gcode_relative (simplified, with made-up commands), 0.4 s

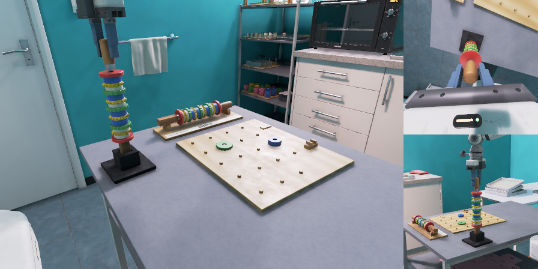R 414 321 319, 0 0 -100, 35 -94 0, 35. Base. Camera 227 -328 389, 51 75 -42, 81 -58 -4

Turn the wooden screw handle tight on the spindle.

G91 G1 X-0.4 Y0.9 Z0.2 A0.0 B0.1 C5.6 S19.6
